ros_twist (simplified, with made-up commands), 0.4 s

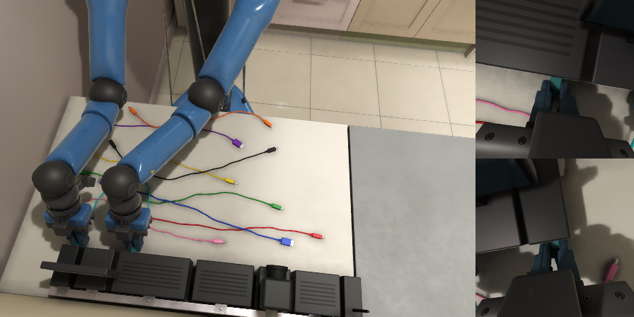R 747 -203 40, 42 0 -91, 1 -100 0, 15. L 741 -62 40, 43 0 -90, 1 -100 0, 15. Base. Camera 847 189 888, -41 -1 -91, -11 99 3

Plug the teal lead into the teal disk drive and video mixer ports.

right_twist: {linear: {x: 0.000, y: 0.000, z: 0.000}, angular: {x: 0.00, y: 0.00, z: 0.00}}
right_gripper: {position: 0.000}
left_twist: {linear: {x: -0.003, y: -0.002, z: 0.001}, angular: {x: 0.00, y: 0.00, z: 0.00}}
left_gripper: {position: 0.000}
cmd_vel: {linear: {x: -0.004, y: 0.000}, angular: {z: -0.002}}
